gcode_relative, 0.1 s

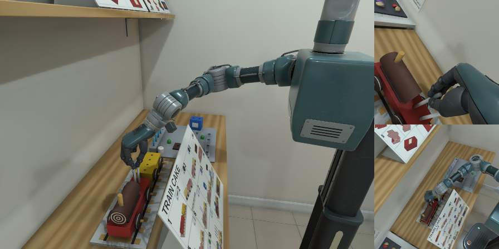R 552 144 171, 7 5 -100, 75 66 8, 0, tips 16 39 125, 24 51 125, 6 54 126, -10 41 62, -21 39 56. Base. Camera 191 674 615, 29 -86 -43, -94 -33 3

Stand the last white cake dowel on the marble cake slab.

G4 P0
